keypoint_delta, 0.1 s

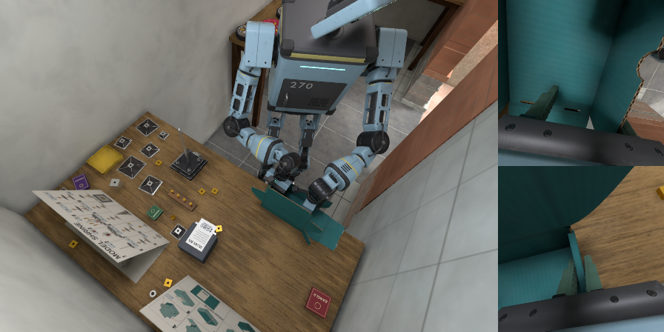R 144 1074 471, -37 85 -36, -80 -10 59, 13. L 330 1100 430, 1 100 4, 56 -4 83, 74. Base. Camera 1116, 5 86 50, 100 -6 0

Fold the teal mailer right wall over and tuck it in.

R495503499501501504509503498 L499514498507495513503504506 B500500500
